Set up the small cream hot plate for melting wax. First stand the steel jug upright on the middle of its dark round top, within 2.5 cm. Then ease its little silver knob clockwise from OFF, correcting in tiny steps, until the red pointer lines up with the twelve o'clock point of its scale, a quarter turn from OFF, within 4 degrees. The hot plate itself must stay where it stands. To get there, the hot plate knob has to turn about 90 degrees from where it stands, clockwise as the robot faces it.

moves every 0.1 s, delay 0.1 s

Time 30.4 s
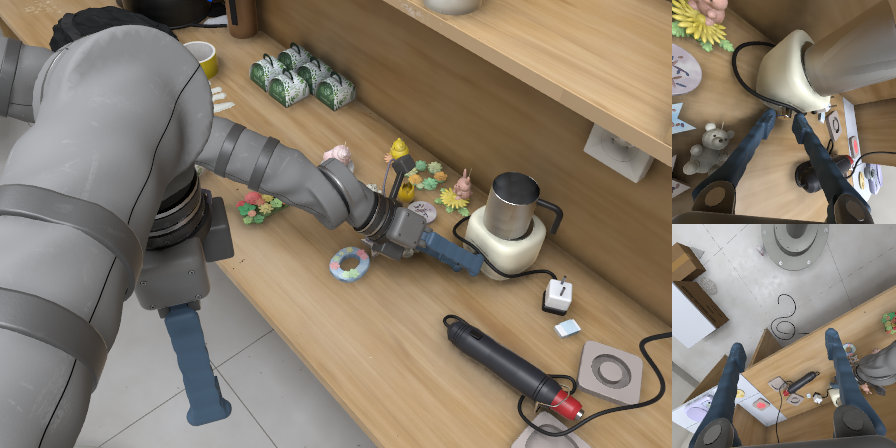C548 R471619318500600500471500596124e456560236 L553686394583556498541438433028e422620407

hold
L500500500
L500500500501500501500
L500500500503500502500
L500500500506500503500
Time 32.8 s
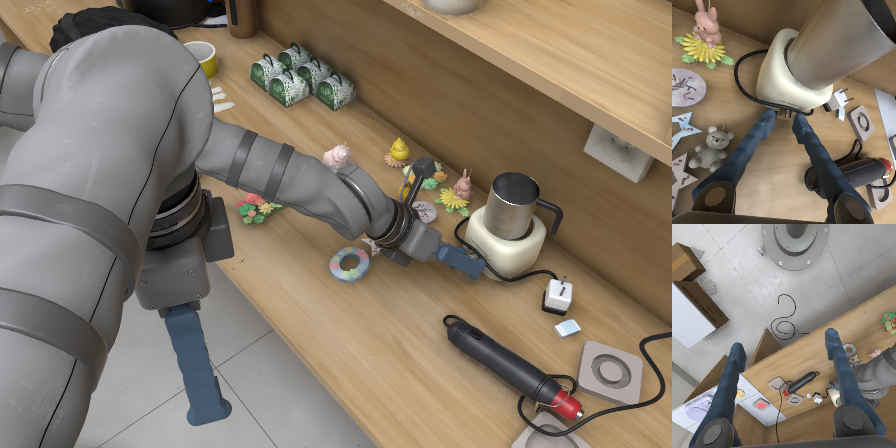C548 R471619318500600500471500596124e456560236 L553687394573567514549464420029e428614394

L501500500490500494500
L501500500486500491500
L500500500484500490500
L500499500484500490500
L500499500487500492500
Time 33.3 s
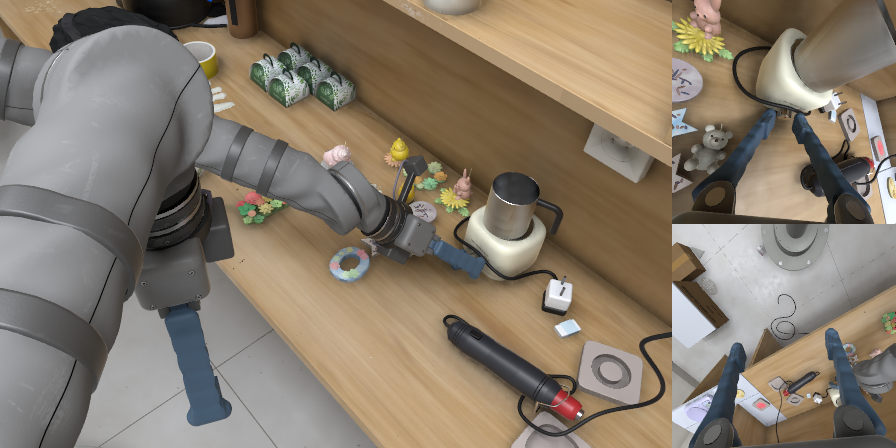C548 R471619318500600500471500596124e456560236 L553687394579561504545448427028e424618404

L500500500490500494500
hold
hold
hold
hold
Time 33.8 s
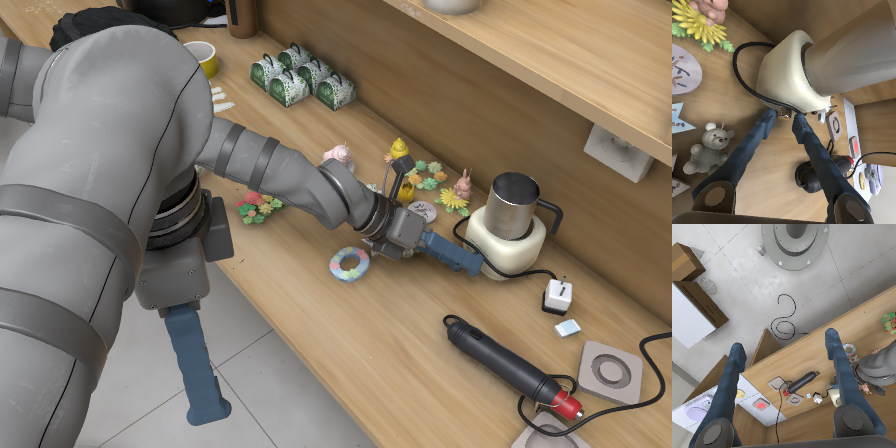C548 R471619318500600500471500596124e456560236 L553686394583556498541438433028e422620407

L500501500500500500481
hold
hold
hold
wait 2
L500500500501500501500
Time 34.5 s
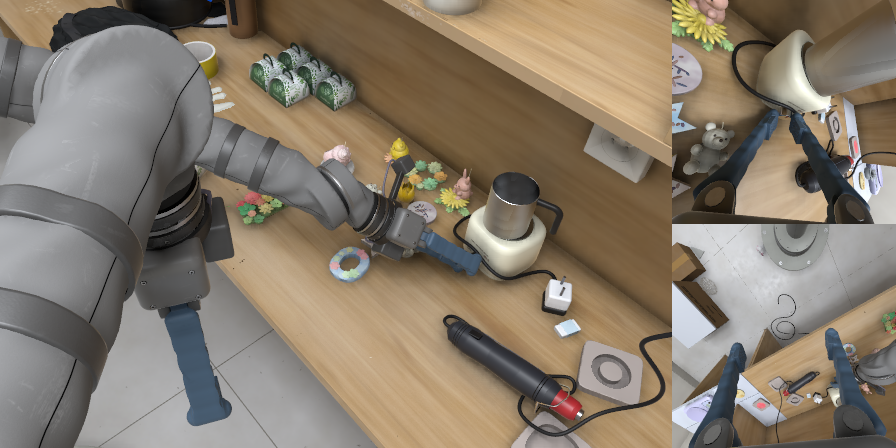C548 R471619318500600500471500596124e456560236 L553686394583556498541438433019e422620407

L500500500503500502500
L500500500506500504500
L500500500510500506500
L500500500513500508500
L500500500516500509500
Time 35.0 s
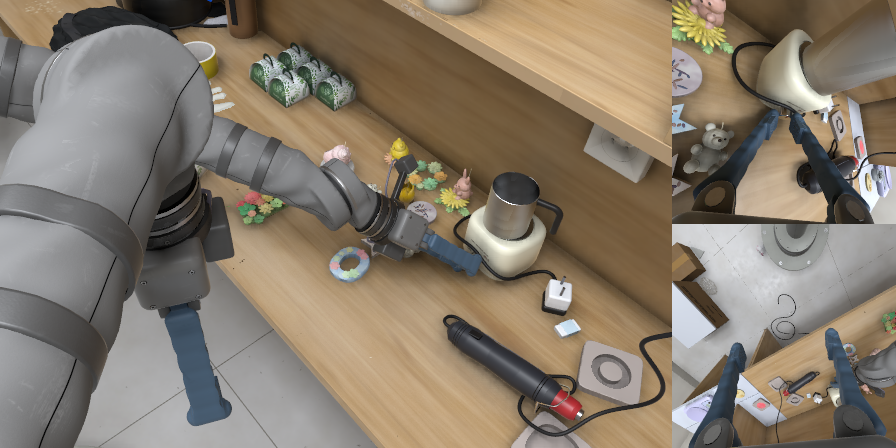C548 R471619318500600500471500596124e456560236 L553686394581559501543443430019e423619406

L500500500515500509500
L500500500513501507500
L500500500509501505500
hold
hold
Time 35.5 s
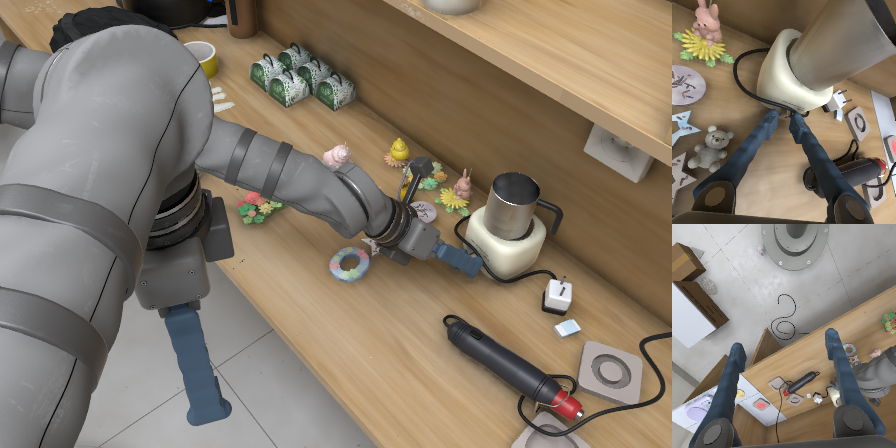C548 R471619318500600500471500596124e456560236 L553687394573567513548462421019e427614396

hold
hold
L500500500500500500512
hold
hold
hold
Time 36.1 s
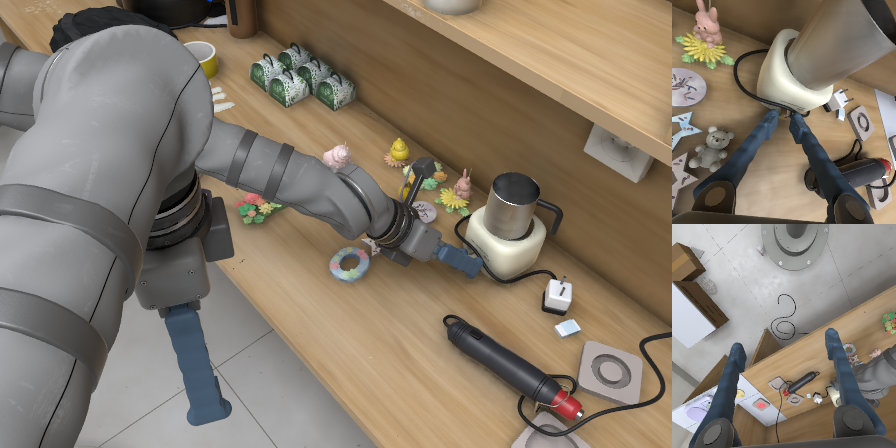C548 R471619318500600500471500596124e456560236 L553687394573567514549464421024e428614394

L500500500
L499500499
L496498497
L490495495
L483490492501500499500e489507547
